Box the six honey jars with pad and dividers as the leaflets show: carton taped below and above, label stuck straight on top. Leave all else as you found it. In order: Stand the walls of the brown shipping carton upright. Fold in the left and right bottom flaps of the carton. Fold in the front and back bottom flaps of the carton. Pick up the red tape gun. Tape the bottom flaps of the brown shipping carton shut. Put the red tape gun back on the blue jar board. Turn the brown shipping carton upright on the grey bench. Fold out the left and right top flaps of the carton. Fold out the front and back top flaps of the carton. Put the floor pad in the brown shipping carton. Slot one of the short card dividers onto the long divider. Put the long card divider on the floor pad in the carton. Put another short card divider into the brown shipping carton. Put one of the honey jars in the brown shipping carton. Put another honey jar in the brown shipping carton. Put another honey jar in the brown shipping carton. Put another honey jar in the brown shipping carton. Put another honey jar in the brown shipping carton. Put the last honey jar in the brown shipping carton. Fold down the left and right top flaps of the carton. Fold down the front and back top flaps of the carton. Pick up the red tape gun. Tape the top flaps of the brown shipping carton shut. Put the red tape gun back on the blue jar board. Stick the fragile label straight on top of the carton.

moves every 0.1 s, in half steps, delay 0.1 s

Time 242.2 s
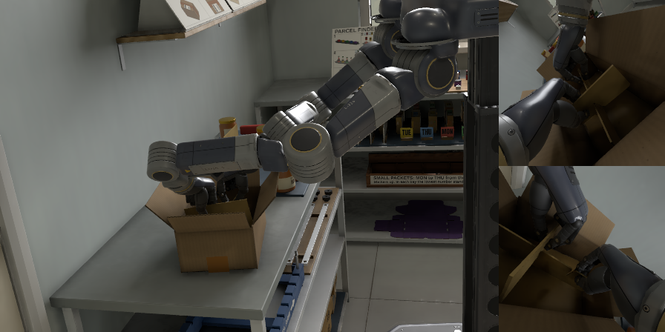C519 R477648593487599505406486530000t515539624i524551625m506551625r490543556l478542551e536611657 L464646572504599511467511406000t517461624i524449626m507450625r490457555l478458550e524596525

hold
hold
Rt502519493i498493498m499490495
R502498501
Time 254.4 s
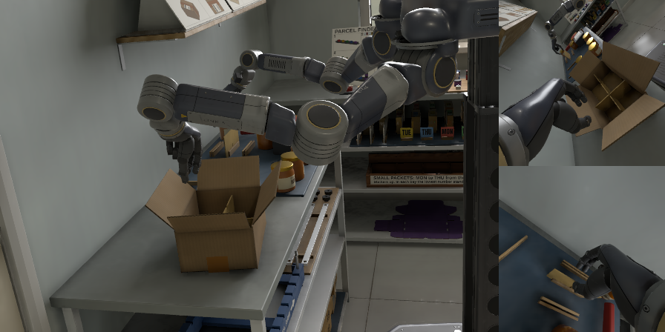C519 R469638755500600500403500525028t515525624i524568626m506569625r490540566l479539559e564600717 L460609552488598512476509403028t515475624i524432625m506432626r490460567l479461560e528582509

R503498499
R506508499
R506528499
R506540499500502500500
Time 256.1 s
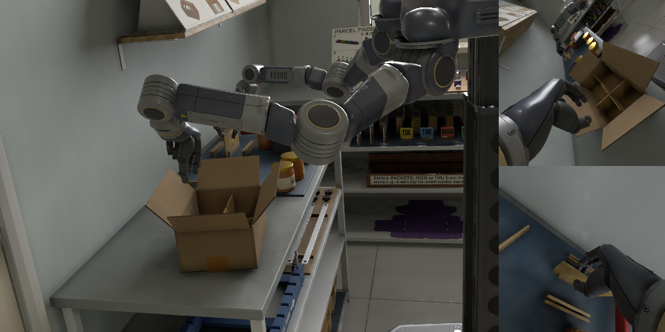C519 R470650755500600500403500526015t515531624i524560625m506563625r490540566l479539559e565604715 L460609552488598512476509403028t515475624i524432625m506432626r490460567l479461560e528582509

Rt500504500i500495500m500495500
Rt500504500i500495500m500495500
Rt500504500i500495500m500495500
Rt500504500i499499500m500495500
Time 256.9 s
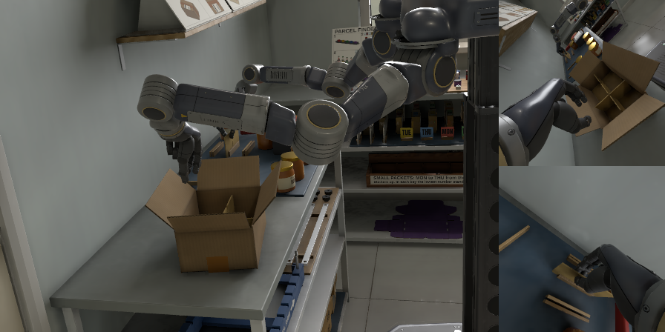C519 R470650755500600500403500526000t515538625i524553626m506553626r490540566l479539559e565604715 L460609552488598512476509403028t515475624i524432625m506432626r490460567l479461560e528582509

Rt502520492i497488495m499491495r500500497l501500497
Rm499491495r500500497
Rr500500497l501501498
Rr500500497l500500498
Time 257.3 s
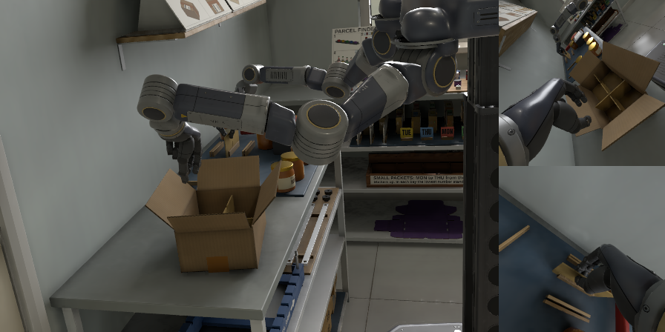C519 R470650755500600500403500526000t515539624i524552626m506552625r490540563l479539556e565604715 L460609552488598512476509403028t515475624i524432625m506432626r490460567l479461560e528582509

Rr500500497l500500498
hold
Rr500501497l500501498
hold
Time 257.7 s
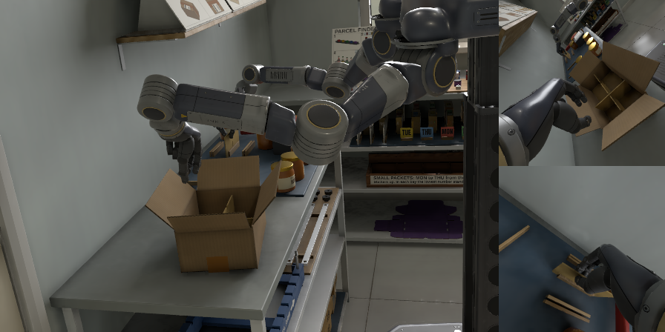C519 R470650755500600500403500526000t515539624i524552626m505552625r490540559l479539554e565604715 L460609552488598512476509403028t515475624i524432625m506432626r490460567l479461560e528582509

hold
R504496501r499501498l500501499
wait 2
R503478499t501519492m501491496r500502499l500501499
R503456499
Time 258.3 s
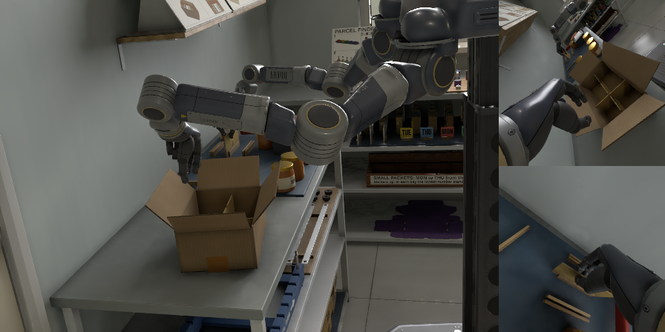C519 R470650755500600500403500526000t515539624i524552626m505552625r490542556l478541551e565604715 L459609552488598512476509403028t515475624i524432625m506432626r490460567l479461560e528582509

R502436497
R504424498
R501404498
R506392495501498498500
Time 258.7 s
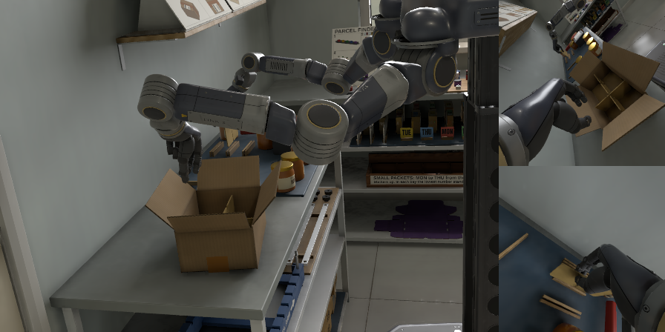C519 R470638755500600500403500526000t515539624i524551625m508552625r490543556l478542551e565600717 L460609552488598512476509403028t515475624i524432625m506432626r490460567l479461560e528582509

R532402474501494498500e519476522
R560420454500488500500e546502522
R573428443497486501500e549510517
R573430439498484499500e541504514
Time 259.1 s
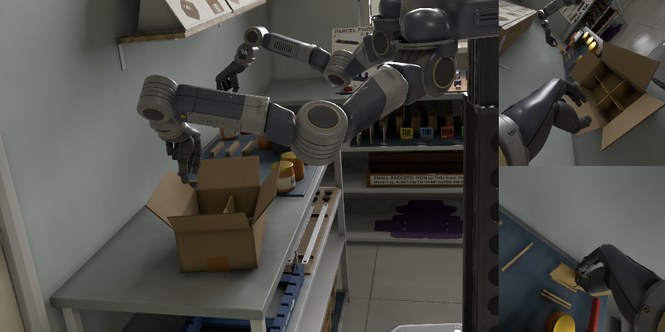C519 R477617750500600501402500521000t515539624i524551625m508552625r490543556l478542551e570596722 L459610552488598512476509403028t515475624i524432625m506432626r490460567l479461560e528582509

R564438435498482499500
R552448427498480499500
R538460417498478499500
R523470407498474499500
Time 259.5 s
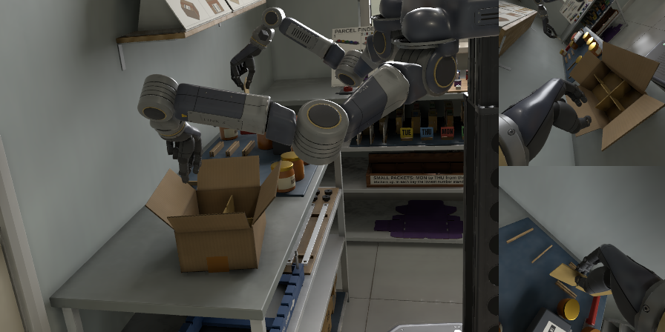C519 R490603736499600501400499509000t515539624i524551625m508552625r490543556l478542551e578598724 L460609552488598512476509403028t515475624i524432625m506432626r490460567l479461560e528582509

R508482396498470499500e485502494
R498492390498468499500t502519492i497490496m498490494e477502491
R491498385498468499500e467504487
R490500384498468499500e461504483
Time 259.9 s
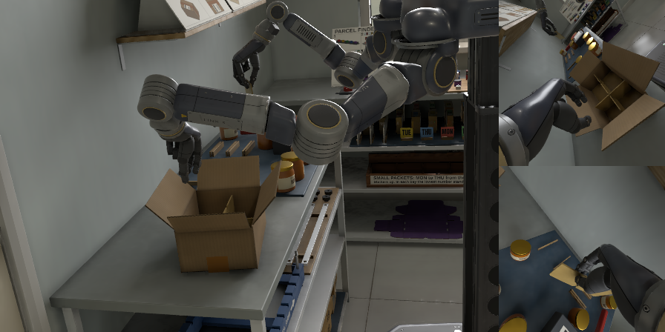C519 R493599714500600501401500487000t515539624i524551626m508552625r490543556l478542551e576599723 L460609552488598512476509403028t515475624i524432625m506432626r490460567l479461560e528582509

R490500384498466499500e458502481
R490498384498466499500e454500478
R490498384498468499500e451498476
R490498384499468502500e449494475
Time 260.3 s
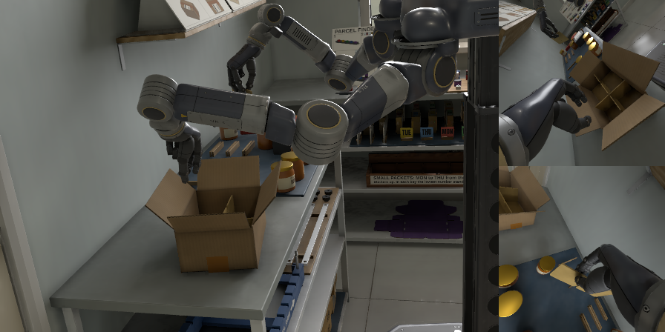C519 R490599688501600500407501463000t515539624i524551626m508552625r490543556l478542551e567599719 L460609552488598512476509403028t515475624i524432625m506432626r490460567l479461560e528582509

R491500385499466502500e447494471
R490500387500464500500e443490466
R490498387500462500500e442488460
R490498387497462501500e443486456
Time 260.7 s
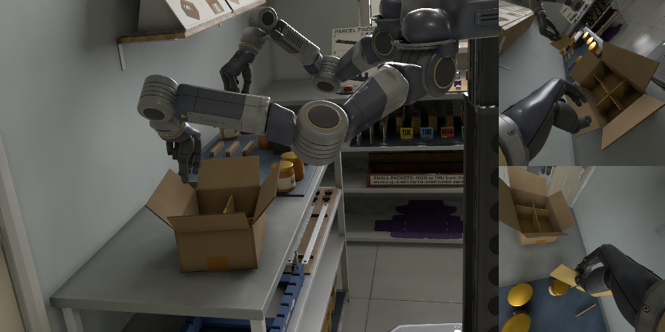C519 R487599663501600501420501440000t515539624i524551626m508552625r490543556l478542551e555597712 L460609552488598512476509403028t515475624i524432625m506432626r490460567l479461560e528582509

R490500387497462501500
R490500387500462500500
R489498386499462502500
R490498387499460502500
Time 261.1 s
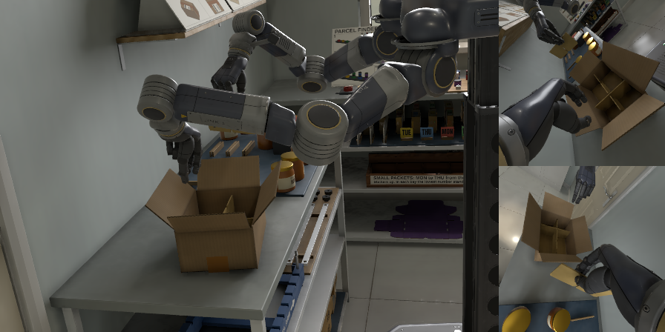C519 R484599637501600501441501419000t515539624i524551626m508552625r490543556l478542551e542594701 L460609552488598512476509403028t515475624i524432625m506432626r490460567l479461560e528582509

R492498388499460502500e449474429
R492500388499462502500e454472425
R494510392500468500500t503519492m497489494e462480421
R496524396497474501500e471490422
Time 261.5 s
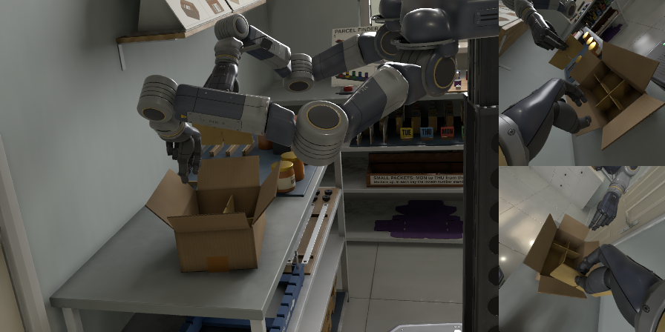C519 R481599612500600501469501405000t515539624i524551626m508552625r490543556l478542551e530588685 L460609552488598512476509403028t515475624i524432625m506432626r490460567l479461560e528582509

R501542406497482501500
R507560422499488502500i497490496m499490495
R506570456
R504572483
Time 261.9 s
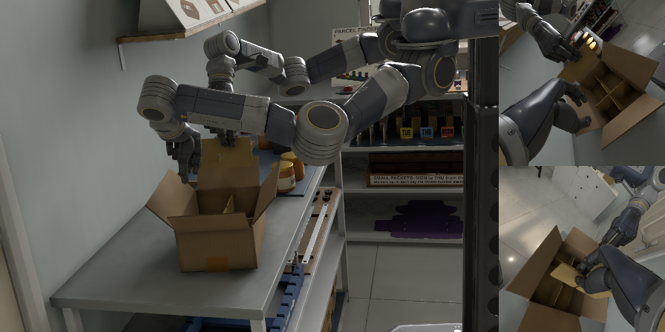C519 R481608590501600501484501401000t515539624i524551626m506552625r490543556l478542551e526589670 L460609552488598512476509403028t515475624i524432625m506432626r490460567l479461560e528582509

R503576499
R502570504
R502542504e508516506
hold
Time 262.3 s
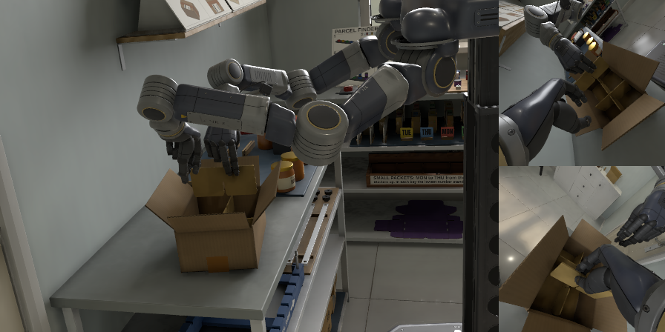C519 R481625588500600500484500401000t515539624i524551626m507552625r490543556l478542551e529598670 L460609552488598512476509403028t515475624i524432625m506432626r490460567l479461560e528582509

R502498501
hold
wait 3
R502498504
hold
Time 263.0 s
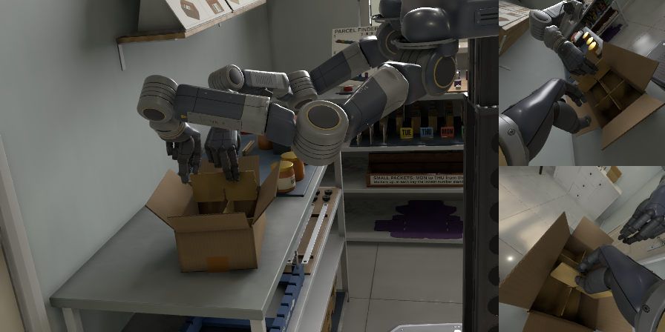C519 R481627588500600500484500401000t515539624i524551626m507552625r490543556l478542551e530598670 L460609552488598512476509403028t515475624i524432625m506432626r490460567l479461560e528582509

R502498504
Ri498490496m498489494
hold
hold
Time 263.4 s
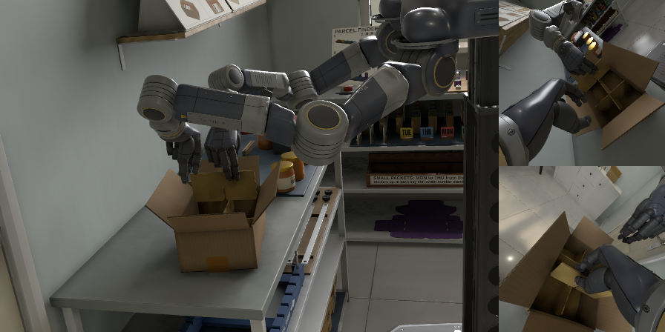C519 R481627588500600500484500401000t515539624i525551626m507552625r490543556l478542551e530598671 L460609552488598512476509403028t515475624i524432625m506432626r490460567l479461560e528582509

R503512502489502502500i497492497
R505524503479504503500
R504528505484504501500
R503528502
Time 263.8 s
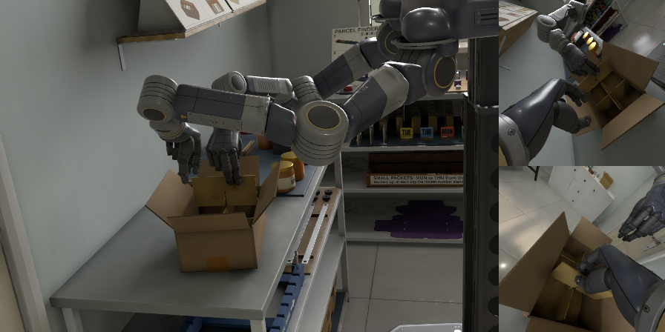C519 R481630588499600491482491402000t516539624i525552626m507552625r490543556l478542551e533603673 L460609552488598512476509403028t515475624i524432625m506432626r490460567l479461560e528582509

R503528499
R502528501
R502524501
R501518503
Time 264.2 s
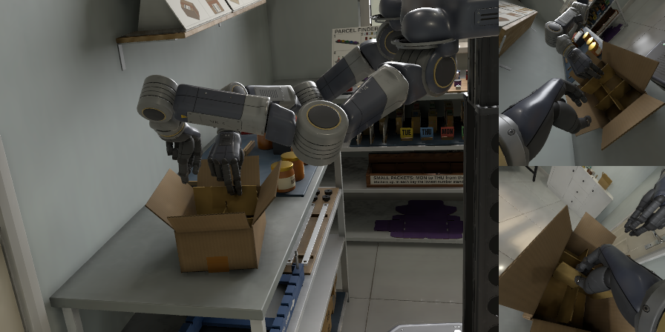C519 R481637588499600490482490402000t516539624i525552626m507552625r490543556l478542551e535607673 L460609552488598512476509403028t515475624i524432625m506432626r490460567l479461560e528582509

R503516502i497490496m499490494
R503516502
R503518502
R502520501
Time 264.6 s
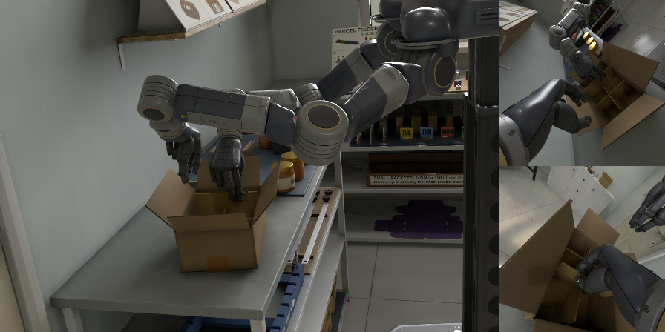C519 R481641588499600490481490402000t516539624i525551626m508552625r490543556l478542551e536609673 L460609552488598512476509403028t515475624i524432625m506432626r490460567l479461560e528582509

R502524501
R503528502t502519493i497491497m497489494
R503528502
R503526502
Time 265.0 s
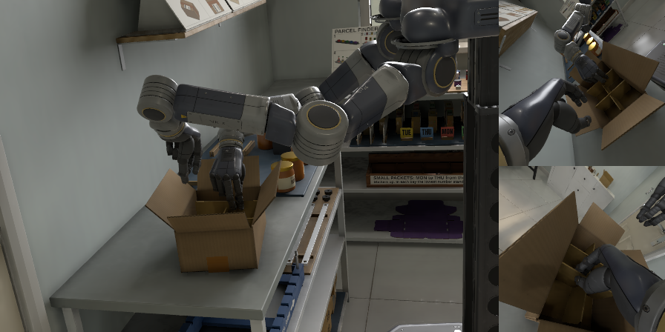C519 R481647588499600490482490402000t516539624i525551626m505552625r490543556l478542551e538611672 L460609552488598512476509403028t515475624i524432625m506432626r490460567l479461560e528582509

R502516501m501492496
R502504501
hold
hold
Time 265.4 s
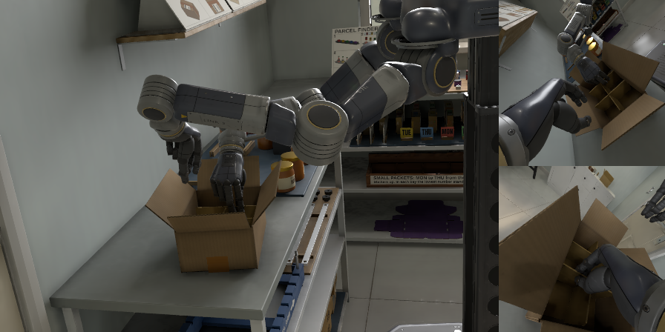C519 R481649588499599490481490402000t515538624i525551626m506551625r490543556l478542551e539613672 L460609552488598512476509403028t515475624i524432625m506432626r490460567l479461560e528582509

Rt502520492m499491495
R502500501500498500500
R501500503500496500500
R498498503500494500500
R496496502500494500500
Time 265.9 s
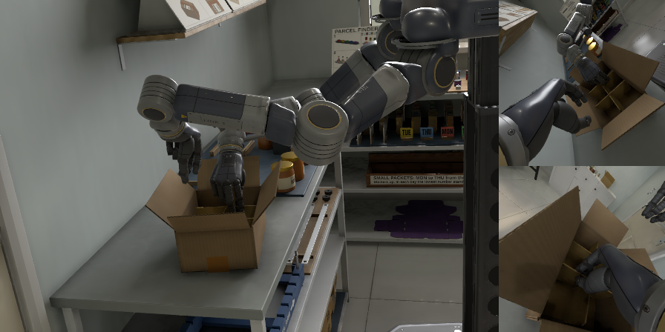C519 R481649588499600490483490402000t516538624i525551626m506551625r490543556l478542551e539612671 L460609552488598512476509403028t515475624i524432625m506432626r490460567l479461560e528582509

R497496501500496500500
hold
hold
hold
hold
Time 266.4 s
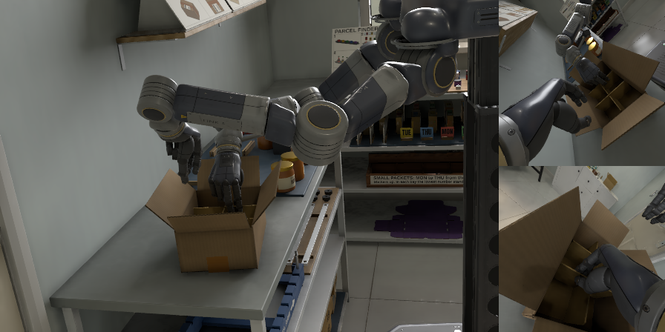C519 R480649588500600490486490401000t515538624i525550626m506551625r490543556l478542551e537611670 L460609552488598512476509403028t515475624i524432625m506432626r490460567l479461560e528582509

Rt501513495i498495498m500494497
Rt500503499i499499499m500499499
Rt500499500i500501500m500501500
Rt500498500i500504501m500502500
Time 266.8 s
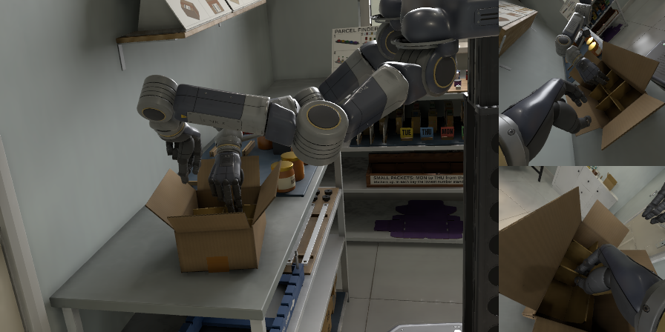C519 R480649588500600490486490401000t515536624i524549625m506552625r490543556l478542551e537611670 L460609552488598512476509403028t515475624i524432625m506432626r490460567l479461560e528582509

Rt501498500i502509502m500503500
Rt501496500i501509501m500506500r500499501l500500501
Ri500513501r500498504l500498504
Rt500499500i500509500l500499503
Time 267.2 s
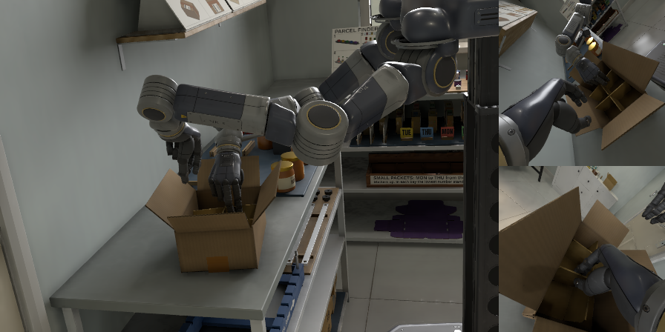C519 R480649588500600490486490401008t515533625i524554627m506557625r490543556l478542551e537611670 L460609552488598512476509403028t515475624i524432625m506432626r490460567l479461560e528582509

Rt500502500i500506500r500499506l500499504
Ri500500499l500500503
Rt500496500i499503499m500505500r500500504l500500503
Rr500500502l501498503
